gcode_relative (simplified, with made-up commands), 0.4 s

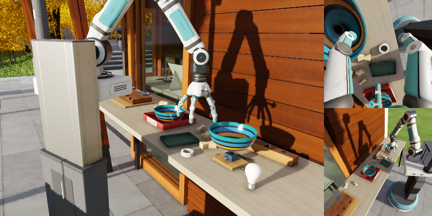R 297 -369 202, 0 0 -100, 13 99 0, 152, tips 0 -87 147, 79 -25 146, 48 67 147, -48 67 147, -79 -25 147. Base. Camera -669 -878 547, 78 57 -28, 59 -81 1

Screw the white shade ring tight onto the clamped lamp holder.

G91 G1 X-10.8 Y37.3 Z-53.6 A-0.4 B0.0 C1.9 S124.0
M100 (thumb) 0.0 10.4 0.3
M100 (index) -13.1 4.1 0.3
M100 (middle) -7.8 -11.0 0.3
M100 (ring) 7.8 -11.6 0.2
M100 (little) 13.4 4.1 0.2
